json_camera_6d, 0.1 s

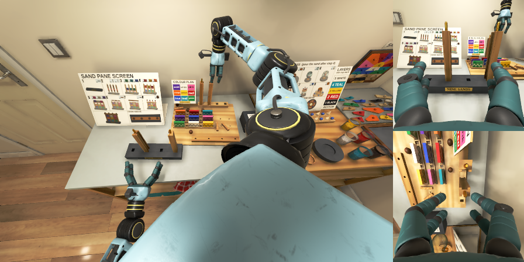R 99 -292 710, -1 58 82, 1 -82 58, 44, tips 19 -30 131, 19 30 131, -19 30 131, -19 -30 131. L -225 150 564, 1 -87 50, 100 1 -1, 112, tips 19 66 131, 19 -66 131, -19 -66 131, -19 66 131. Base. Head -49 55. Camera 659, 0 -57 -82
{"right": {"position": [0.099, -0.292, 0.710], "rotation": [-1.000, -0.016, -0.004, 0.011, -0.815, 0.579], "gripper": 0.044, "thumb": [0.019, -0.030, 0.131], "index": [0.019, 0.030, 0.131], "middle": [-0.019, 0.030, 0.131], "ring": [-0.019, -0.030, 0.131]}, "left": {"position": [-0.225, 0.150, 0.564], "rotation": [0.001, -0.495, -0.869, 1.000, 0.011, -0.005], "gripper": 0.112, "thumb": [0.019, 0.066, 0.131], "index": [0.019, -0.066, 0.131], "middle": [-0.019, -0.066, 0.131], "ring": [-0.019, 0.066, 0.131]}, "base": [0.000, 0.000, 0.000], "head": [-0.847, 0.966]}

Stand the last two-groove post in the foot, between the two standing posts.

{"right": {"position": [0.106, -0.298, 0.721], "rotation": [-1.000, -0.010, 0.004, 0.010, -0.823, 0.568], "gripper": 0.044, "thumb": [0.019, -0.030, 0.131], "index": [0.019, 0.030, 0.132], "middle": [-0.019, 0.031, 0.131], "ring": [-0.019, -0.031, 0.130]}, "left": {"position": [-0.225, 0.150, 0.564], "rotation": [0.001, -0.494, -0.869, 1.000, 0.011, -0.005], "gripper": 0.112, "thumb": [0.019, 0.066, 0.131], "index": [0.019, -0.066, 0.131], "middle": [-0.019, -0.066, 0.131], "ring": [-0.019, 0.066, 0.131]}, "base": [0.000, 0.000, 0.000], "head": [-0.847, 0.966]}
